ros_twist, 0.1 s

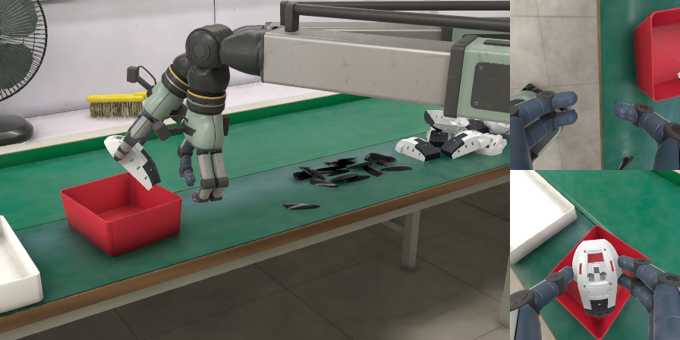R 880 -119 922, 64 5 -77, 8 -100 1, 50, tips 0 -34 145, 12 35 146, -12 33 146. L 717 -15 889, 15 -3 -99, 64 -76 12, 38, tips 0 28 129, 12 -27 131, -12 -27 131. Camera 409 918 1306, 20 -91 -36, -98 -22 -1

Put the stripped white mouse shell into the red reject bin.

right_twist: {linear: {x: 0.000, y: 0.000, z: 0.000}, angular: {x: 0.00, y: 0.00, z: 0.00}}
right_gripper: {position: 0.036}
right_thumb: {thumb_x: 0.000, thumb_y: 0.000, thumb_z: 0.000}
right_index: {index_x: 0.000, index_y: 0.000, index_z: 0.000}
right_middle: {middle_x: 0.000, middle_y: 0.000, middle_z: 0.000}
left_twist: {linear: {x: 0.076, y: 0.167, z: 0.036}, angular: {x: -0.01, y: 0.01, z: 0.24}}
left_gripper: {position: 0.038}
left_thumb: {thumb_x: 0.000, thumb_y: 0.000, thumb_z: 0.000}
left_index: {index_x: 0.000, index_y: 0.000, index_z: 0.000}
left_middle: {middle_x: 0.000, middle_y: 0.000, middle_z: 0.000}
